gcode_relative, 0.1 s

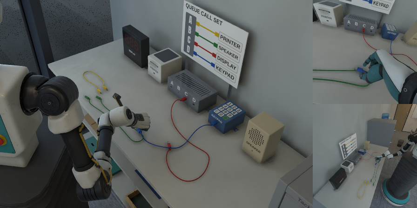R 379 -334 66, 33 24 -91, 55 -84 -2, 13, tips 15 28 125, 15 66 126, 6 44 74, -10 40 66, -21 40 59. Base. Camera -674 -564 1119, 75 10 -65, 14 -99 0

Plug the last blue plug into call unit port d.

G91 G1 X-1.0 Y0.3 Z-1.2 A0.0 B0.0 C0.0 S12.4
